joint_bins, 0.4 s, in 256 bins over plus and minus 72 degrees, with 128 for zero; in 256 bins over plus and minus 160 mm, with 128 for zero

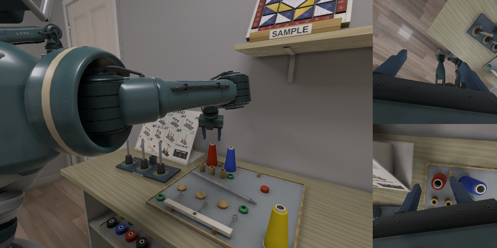R joints 94 50 -104 69 -94 60 29, 632 -382 959, 38 -3 -92, -11 -99 -1, 60. L joints 136 41 -119 72 -59 104 -154, 494 308 1231, 0 0 -100, 0 -100 0, 110. Torso joints 410. Base. Camera -224 -430 1217, 96 20 -22, 20 -98 -1

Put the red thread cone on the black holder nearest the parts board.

126 126 124 126 128 123 129 140 128 128 128 128 128 128 128 255 129 128 128 128
